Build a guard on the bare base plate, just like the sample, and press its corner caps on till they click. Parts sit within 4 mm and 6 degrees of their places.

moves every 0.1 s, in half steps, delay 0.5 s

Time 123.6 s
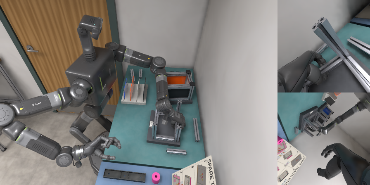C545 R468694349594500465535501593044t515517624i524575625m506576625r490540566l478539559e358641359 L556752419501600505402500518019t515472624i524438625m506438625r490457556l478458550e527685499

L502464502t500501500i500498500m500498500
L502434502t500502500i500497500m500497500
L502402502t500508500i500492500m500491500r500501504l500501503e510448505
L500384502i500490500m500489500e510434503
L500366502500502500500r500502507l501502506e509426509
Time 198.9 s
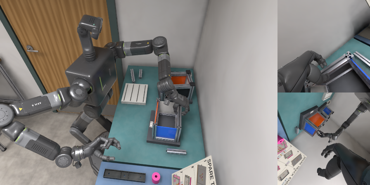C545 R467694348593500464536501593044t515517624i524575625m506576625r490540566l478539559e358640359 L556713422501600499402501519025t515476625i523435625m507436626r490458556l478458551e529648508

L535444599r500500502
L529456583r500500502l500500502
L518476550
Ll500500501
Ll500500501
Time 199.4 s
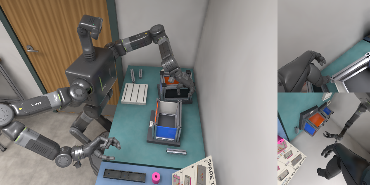C545 R467694348593500464536501593044t515517624i524575625m506576625r490540566l478539559e358640359 L565691446501600499402501519043t515483625i524424626m507424626r490460564l479461556e526639532

L502500500
hold
B498497500
B490488500
L500498500 B479476501
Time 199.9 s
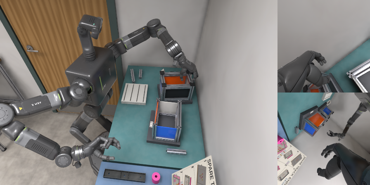C545 R467694348593500464536501593044t515517624i524575625m506576625r490540566l478539559e358640359 L569684460500600499402501519044t515483625i524424626m507424626r490460566l479461559e523639542

B469465501
B465460501
B465459501
B471466502
B479476501
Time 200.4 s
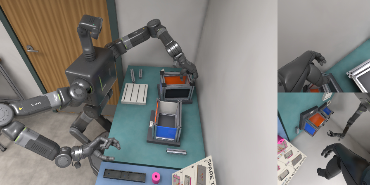C545 R466694347593501464536502593044t515517624i524575625m506576625r490540566l478539559e353640355 L568685459500600499402500519044t515483625i524424626m507424626r490460566l479461559e518639539

hold
hold
hold
hold
hold
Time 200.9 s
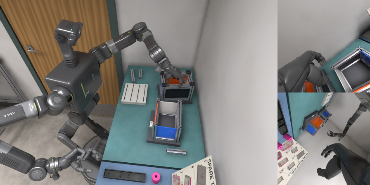C545 R441694332594500465535501594044t515517624i524575625m506576625r490540566l478539559e333640343 L542683444501600500402501519044t515483625i524424626m507424626r490460566l479461559e497639527

hold
hold
hold
hold
hold
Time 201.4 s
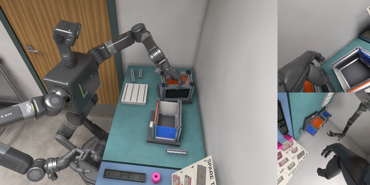C545 R443694334594500465535502594044t515517624i524575625m506576625r490540566l478539559e332640343 L544684446500600499402500519044t515483625i524424626m507424626r490460566l479461559e497639527

hold
L489508529t500504500i500495500m500495500
L477520560500498500500
L468530594
L462538611500498500500
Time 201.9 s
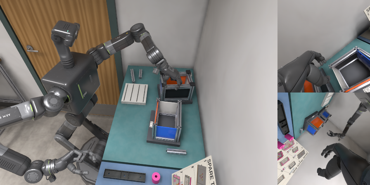C545 R442694333594500465535501594044t515517624i524575625m506576625r490540566l478539559e332640343 L543684445501600499402501519044t515483625i524424626m507424626r490460566l479461559e497639527

L459542621500498500500e444536612
L457544621500496502500e434540609
L457544621e422546606
L457546621502496502500
L457548619
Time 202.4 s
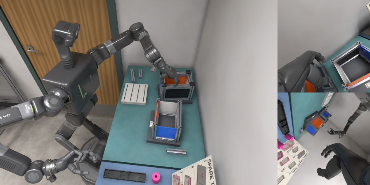C545 R442694333594500465535501594044t515517624i524575625m506576625r490540566l478539559e332640343 L537689461501600499402501518052t515486625i524419626m507419626r490460566l479461559e491644543

L457548619502496502500
L457548621
L459548621500496500500
L459550619500496500500
L459550619e357564532
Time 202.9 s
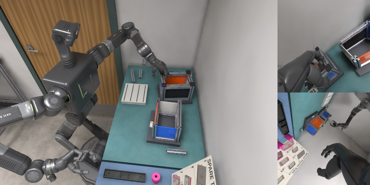C545 R441694333594500465535501594044t515517624i524575625m506576625r490540566l478539559e332640343 L527700489501600499401501515052t515487625i524419626m507419626r490460566l479461559e471657569

L457552619502496502500e360560516
L460552617e363550504
L460556617502496502500e374538493
L460554617e385530484
L460560613500496500500e399520479
